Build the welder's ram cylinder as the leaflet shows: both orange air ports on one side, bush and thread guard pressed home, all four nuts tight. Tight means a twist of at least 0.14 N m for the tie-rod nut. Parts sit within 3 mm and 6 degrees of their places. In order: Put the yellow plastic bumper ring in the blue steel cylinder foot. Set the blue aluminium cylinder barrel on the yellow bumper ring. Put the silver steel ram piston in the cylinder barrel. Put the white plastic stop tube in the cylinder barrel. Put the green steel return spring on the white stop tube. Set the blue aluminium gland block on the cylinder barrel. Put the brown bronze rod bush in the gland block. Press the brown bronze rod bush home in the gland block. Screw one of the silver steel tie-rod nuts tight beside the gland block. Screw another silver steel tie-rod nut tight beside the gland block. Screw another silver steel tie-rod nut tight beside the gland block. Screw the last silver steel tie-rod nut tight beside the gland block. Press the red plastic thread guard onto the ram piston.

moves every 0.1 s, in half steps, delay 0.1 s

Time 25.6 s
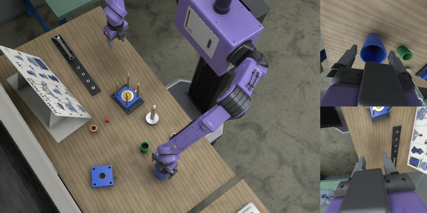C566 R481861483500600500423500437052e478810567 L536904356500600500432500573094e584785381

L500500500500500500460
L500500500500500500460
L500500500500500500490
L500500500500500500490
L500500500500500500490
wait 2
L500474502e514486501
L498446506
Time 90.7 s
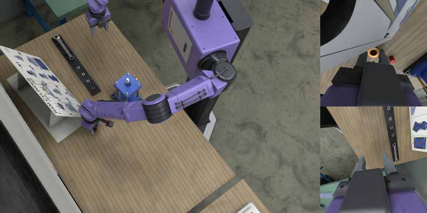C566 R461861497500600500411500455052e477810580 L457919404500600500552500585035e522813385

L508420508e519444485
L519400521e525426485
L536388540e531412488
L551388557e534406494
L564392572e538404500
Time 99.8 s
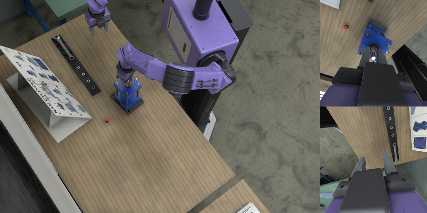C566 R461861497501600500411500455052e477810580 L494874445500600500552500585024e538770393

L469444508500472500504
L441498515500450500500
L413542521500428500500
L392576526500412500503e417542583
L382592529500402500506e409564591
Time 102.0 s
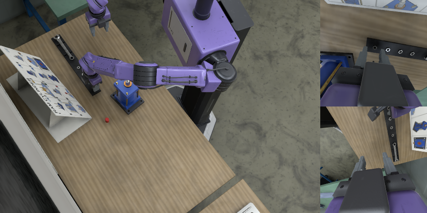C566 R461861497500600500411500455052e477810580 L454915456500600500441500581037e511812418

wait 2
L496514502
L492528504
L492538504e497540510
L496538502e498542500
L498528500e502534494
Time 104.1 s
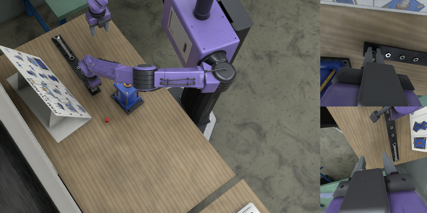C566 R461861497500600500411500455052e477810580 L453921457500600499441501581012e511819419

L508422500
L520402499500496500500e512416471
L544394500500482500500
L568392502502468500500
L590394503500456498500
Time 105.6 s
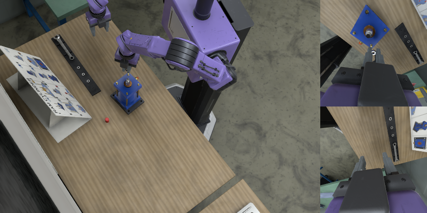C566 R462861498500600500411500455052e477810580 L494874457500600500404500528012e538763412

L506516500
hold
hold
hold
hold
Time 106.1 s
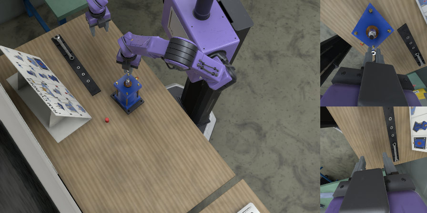C566 R461861497500600500411500455052e477810580 L495877457500600500404500528012e537764413

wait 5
L500502498
L500508498
L500512498
L500514498
L500512500
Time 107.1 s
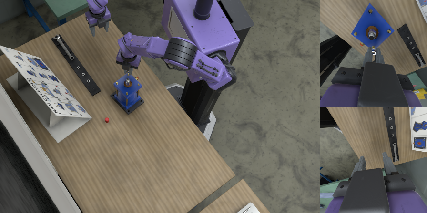C566 R461861497500600500411500455052e477810580 L495878457500600500404500528012e536764413

L502512500
L502512500
L502512500
L500512500
L500512500
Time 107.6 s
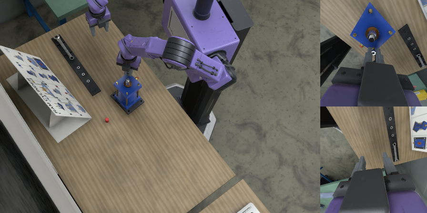C566 R461861497500600500411500455052e477810580 L495880457500600500404500528012e535765414

L500512500
L500512500
L500510500
L500508500
hold
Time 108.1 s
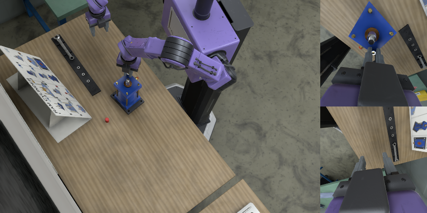C566 R461861497500600500411500455052e477810580 L495882457500600500404500528012e534766415

hold
hold
L500502500
L500502500500504500500
L500502500500526500500
L500502500500554500500e490516467
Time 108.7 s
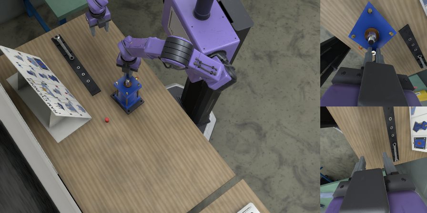C566 R461861498500600500411500455052e477810580 L495882457500600500405500531012e534766415

L500502500500588500500
L502502500500616500500e480540435
L502502500500632500500
L502502500500640498500e480554429
L502502500500642498500
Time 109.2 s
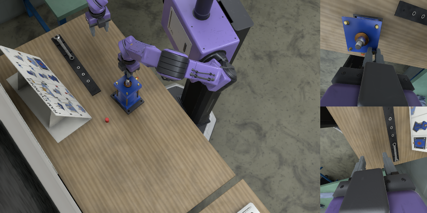C566 R461861497500600500411500455052e477810580 L495883457499600500453500588012e530773404

L502502498500644498500e482562437
L502502498500644498500
L502502498500644498500e485562445
L502502498500642500500
L502502498500642500500e491564453
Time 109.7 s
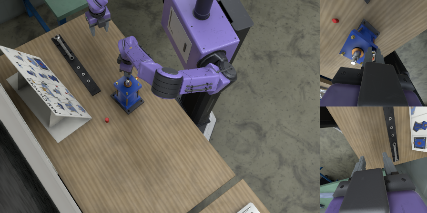C566 R461861498500600500411500455052e477810580 L495883457500600500549500587012e527785392

L502502496500642500500
L502502496500644500500e494562464
L502502496500644500500e494560470
L500502496500644500500
L500502496500642500500e495558476
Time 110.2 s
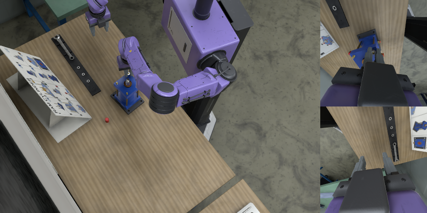C566 R461861498500600500411500455052e477810580 L495883457500600500600500505012e526796385

L500502496498644500500
L500502496498644500500e497560480
L500502496500644500500
L498502496500642500500e501556482
L498502496500642500500
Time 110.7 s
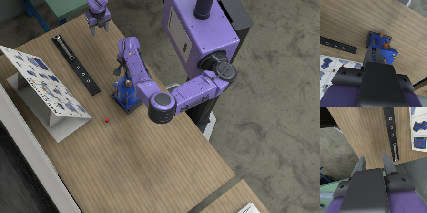C566 R461861498500600500411500455052e477810580 L495883457500600500558500419012e525807381

L498502496500642500500e501554490
L498502496500644500500
L498502498500644500500e503556490
L498502498500642500500
L498502498500642500500e504554494
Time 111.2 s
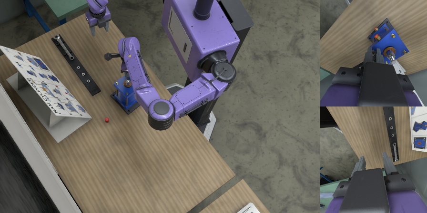C566 R461861497500600500411500455052e477810580 L495883457500600500462500407012e525817380

L498502498502642500500
L498502498500644500500e506554496
L498502500500636500500
L498502500500598500500
L500502500502554500500
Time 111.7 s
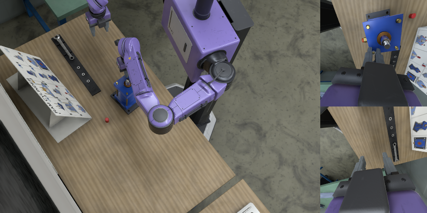C566 R461861497500600500411500455052e477810580 L495883457500600500403500476012e526826379

hold
L500502500500506500500
hold
hold
L500502500500498500510
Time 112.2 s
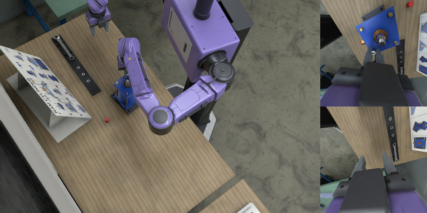C566 R461861497500600500411500455052e477810580 L495883457500600500401500485012e526827379

L500502500500488500500
L500502500500450500500e498486500
L500500500500406500500
L500498500500374500500e496460500
L500498500500358500500
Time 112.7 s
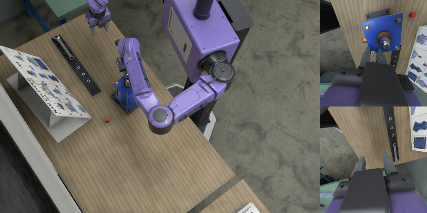C566 R461861497500600500411500455052e477810580 L495883457500600500415500447022e526823379

L500498500500354500500e498456500
L500498500500354500500
L500500500500354500500e498454506
L500500498500354500500
L500500498500352500500e500452508
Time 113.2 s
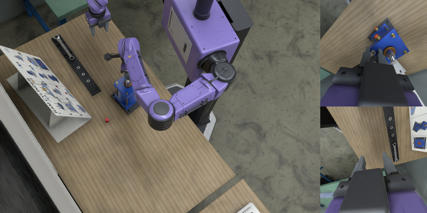C566 R461861497500600500411500455052e477810580 L495883457500600500502500400022e525813380

L500498500500352500500
L500498500500352500500e499454512
L500500500500354500500
L500500500500354500500e501450516
L500500500500354500500
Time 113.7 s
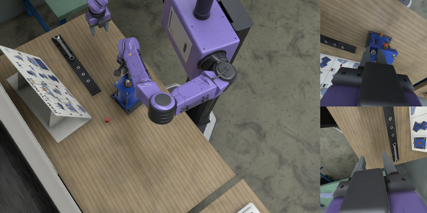C566 R461861497500600500411500455052e477810580 L495883457500600500587500451022e525803383

L500498500500352500500e503446522
L500498500500352500500
L500498500500352500500e505448526
L500500500500354500500
L500500500500354500500e506446534
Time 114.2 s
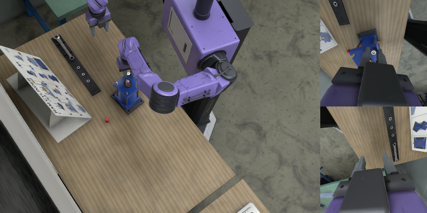C566 R461861497500600500411500455052e477810580 L495883457500600500586500550022e526791388

L500500498500354500500
L500500500500352500500e510442539
L500500500500354500500
L500498500500354500500e511446549
L500498500500356500500
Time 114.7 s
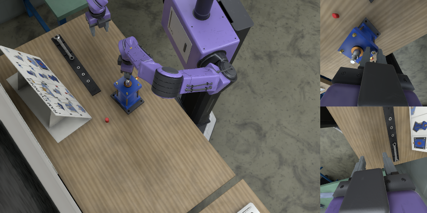C566 R461861497500600500411500455052e477810580 L495883457500600499501501600022e528779397

L500498500502374500500
L500500500502398500500e514462541
L500498498500436500500
L502498498500470500478
L500496498500514500500
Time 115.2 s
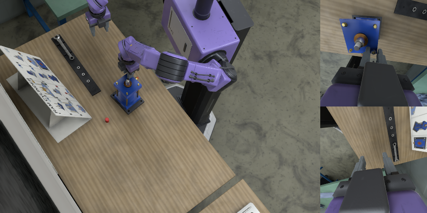C566 R461861498500600500411500455052e477810580 L495883457500600500439500579012e531772405

L502498498500552500500e494520472
L502498498500592500500
L502498498500620500500e487548445
L502498498500638500500
L502498498500644500500e487560443
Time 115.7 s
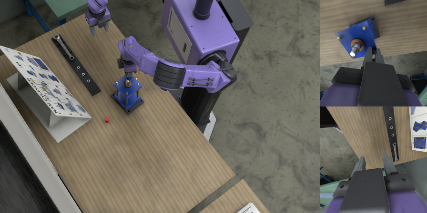C566 R461861498500600500411500455052e477810580 L495883457500600500495500600012e528779397

L502498498500646500500
L502498498500646500500e489564451
L502498498500648500500
L502498498500648500500e492562463
L500498496500648500500e496558466
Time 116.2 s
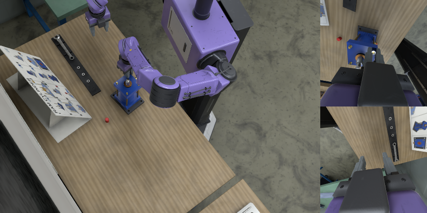C566 R461861498500600500411500455052e477810580 L495883457500600500583500555012e526791388

L500498496498648500500e496560470
L500498496500646500500
L500498496500648500500e497556478
L500498496500648500500
L500498496500648502500e499558482
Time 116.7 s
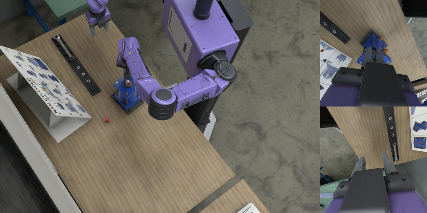C566 R461861498500600500411500455052e477810580 L495883457501600500590500455012e525803383

L500498496500646502500
L500498496500646502500e501552488
L500498496500648500500e503552486
L500498498500648500500
L500498498500648500500e503554490
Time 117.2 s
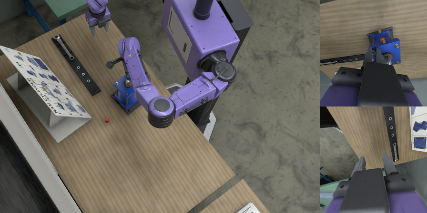C566 R461861498500600500411500455052e477810580 L495883457500600500507500400012e525813380

L498498498500648500500
L498498498500648500500e504554494
L500498498500648500500
L500498498502646500500e506552498
L500498498502640500500
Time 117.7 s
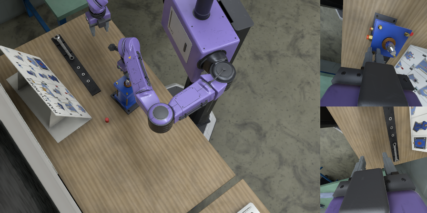C566 R461861498500600500411500455052e477810580 L495883457500600499417500444012e526824379

L500498498500602500500
hold
hold
hold
hold
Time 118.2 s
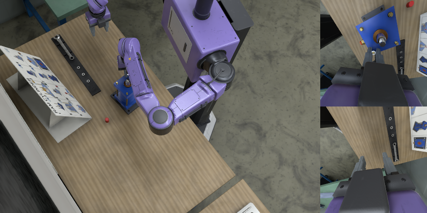C566 R461861498500600500411500455052e477810580 L495883457500600500401500485012e527828379

L500498498500500500500
hold
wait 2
L500498498500496500510
L500498498500486500500
L500500500500448500500e498488500
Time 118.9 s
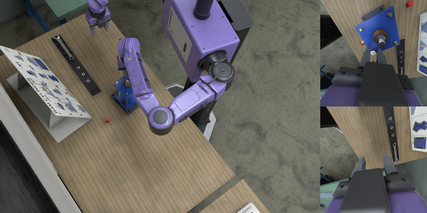C566 R461861497500600500411500455052e477810580 L495883456500600500401500484022e527827379

L502500502500406500500
L500500502500374500500e496464500
L500500502500358500500
L500500500500354500500e496456500
L502500500500354500500
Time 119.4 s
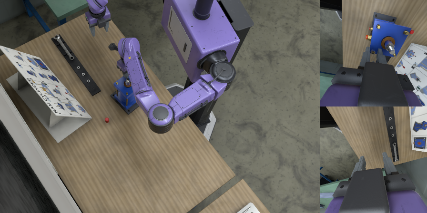C566 R461861497500600500411500455052e477810580 L495883457500600500443500418022e526820379

L502500500500354500500e498452504
L502498500500354500500
L500498500500352500500e500450506
L500498500500352500500
L500500500500352500500e499452512
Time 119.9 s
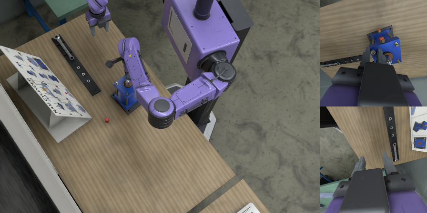C566 R461861498500600500411500455052e477810580 L495883457500600500542500409022e525810381

L500500500500354500500
L500500500500354500500e501450516
L500498500500354500500
L500498500500352500500e503448520
L500498500500352500500
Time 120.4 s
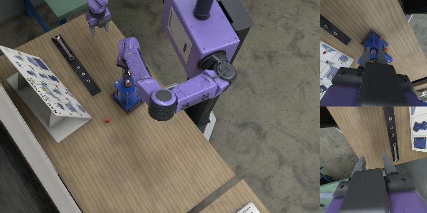C566 R461861497500600500411500455052e477810580 L495883457500600500600500490022e526799384

L500500498500352500500e505446524
L500500498500354500500
L500500500500354500500e506446532
L500498500500354500500
L500498500500352500500e508446539
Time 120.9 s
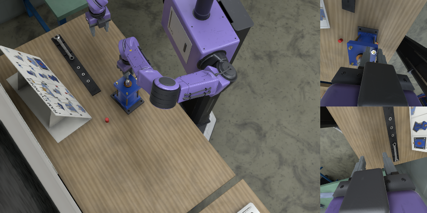C566 R461861497500600500411500455052e477810580 L495883457500600500559500581022e527787391

L500498500500352500500
L500500500500354500500e511446547
L500500500500358500500
L500500500500374500500
L500498498500398500500e514462541
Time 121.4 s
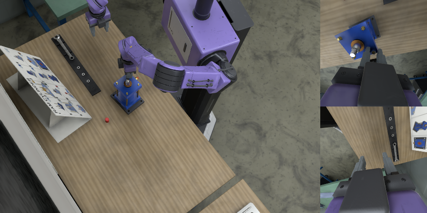C566 R461861497500600500411500455052e477810580 L495883457500600500463501593022e529776401

L500498500500434500500
L500498500502470500478
L502500500500514500500
L500500498500552500500e493520474
L500500498500590500500
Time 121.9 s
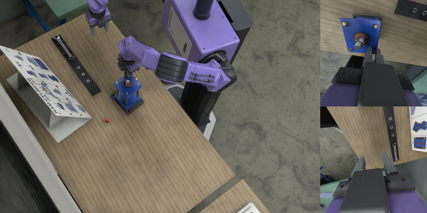C566 R461861498500600500411500455052e477810580 L495883457500600500447500585012e530774403

L500500498500620500500e487548447
L500500498500638500500
L500500498500644500500e487560445
L500500498500646500500
L500500498500646500500e489564451
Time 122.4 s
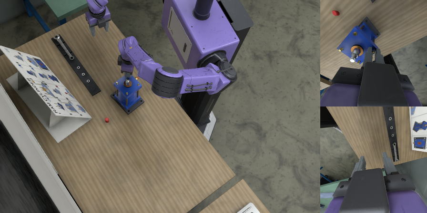C566 R461861498500600500411500455052e477810580 L495883457500600500535500594012e527784393

L500500498500648500500
L500500498500648500500e492564463
L500500498500648500500
L500500498500648500500e496560472
L500500498500646500500
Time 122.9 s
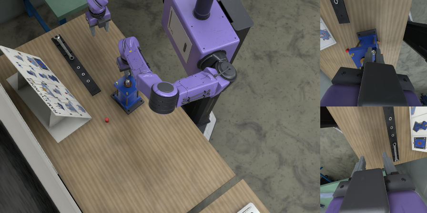C566 R461861498500600500411500455052e477810580 L495883457500600500599500516012e526796385

L500500498500646500500e497558478
L500500498500646500500
L500500498500648500500e499560482
L500500498500648500500
L500500498500648500500e501556486
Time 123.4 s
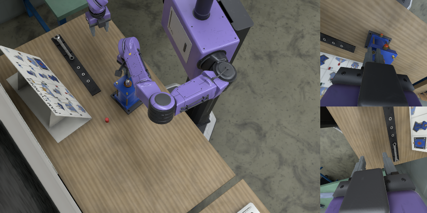C566 R461861498500600500411500455052e477810580 L495883457500600500564500423012e525808381

L500500498500648500500
L500500498500648500500e503550490
L500500498500648500500
L500500498500646500500e504552494
L500500498500646500500
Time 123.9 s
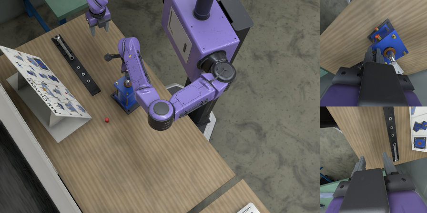C566 R461861498500600500411500455052e477810580 L495883457500600500476500403012e525816380

L500500498500648500500e504554498
L500500498500648500500
L500500498500640500500e506554500
L500500498500602500500
hold
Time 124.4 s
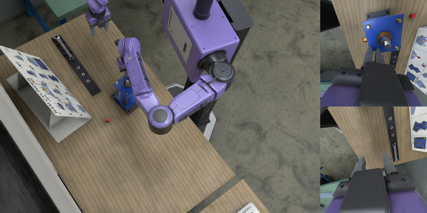C566 R461861498500600500411500455052e477810580 L495883457500600500403500476012e526828379

hold
hold
hold
hold
L500500498500498500510
L500500498500488500500
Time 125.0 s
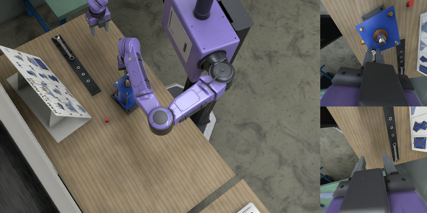C566 R461861498500600500411500455052e477810580 L495883457500600500401500486012e527829379

L500500500500448500500
L502500500500406500500e496468500
L502500502500372500500
L502500502500358500500e496456500
L500500500500354500500
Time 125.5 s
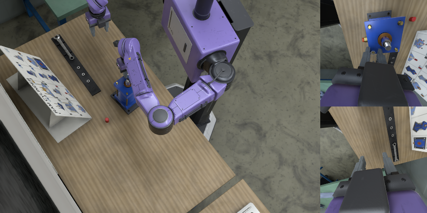C566 R461861497500600500411500455052e477810580 L495883457500600500421500439022e526822379

L500500500500354500500e496452504
L500500498500354500500
L500500500500354500500e498452506
L500498500500352500500
L500498500500352500500e499452510
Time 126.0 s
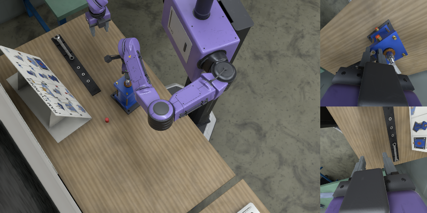C566 R461861497500600500411500455052e477810580 L495883457500600500512500401022e525812380

L500498500500352500500
L500500500500354500500e501452510
L500500500500354500500
L500500500500354500500e501450518
L500500500500354500500e501448522
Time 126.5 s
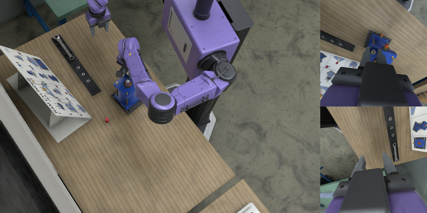C566 R461861497500600500411500455052e477810580 L495883457500600500592500460022e525801383

L500498500500354500500e503448522
L502498500500352500500
L502498498500352500500e507444526
L500500500500352500500
L500500500500354500500e506448534
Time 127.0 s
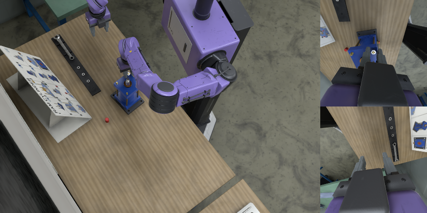C566 R461861497500600500411500455052e477810580 L495883457500600500581500559022e526790389

L500500500500354500500
L500498500500354500500e510444543
L500498500500352500500
L500498500500356500500e513446551
L500500498500374500500
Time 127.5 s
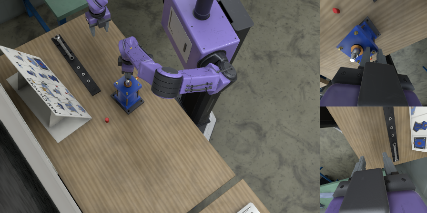C566 R461861497500600500411500455052e477810580 L495883457500600500490500600022e528778398

L500500498500398500500
L500500500500436500500
L500500500500470500478
L500500500500514500500e497508488
L500500500500552500500
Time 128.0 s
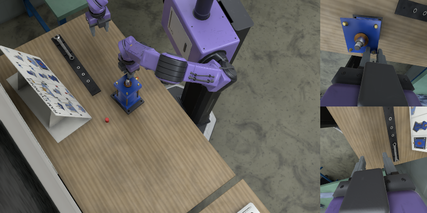C566 R461861498500600500411500455052e477810580 L495883457500600500439500579012e530774404

L500500498502590500500e488540457
L500500498500620500500
L500500498500638500500e487558445
L500500498500644500500
L500500498500646500500e489564449
